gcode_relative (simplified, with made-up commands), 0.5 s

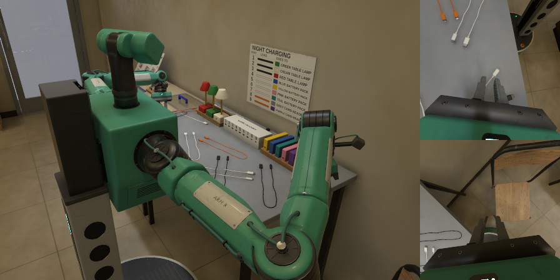R 426 -484 217, 21 -14 -97, -57 -82 0, 25. L 439 587 82, -16 -48 -86, -96 29 1, 19. Base. Camera -223 -883 723, 49 74 -45, 83 -55 1

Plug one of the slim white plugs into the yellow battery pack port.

T1 G91 G1 X0.4 Y0.2 Z-0.1
T2 G91 G1 X93.6 Y43.7 Z1.2 A-1.5 B0.4 C36.6 S21.8
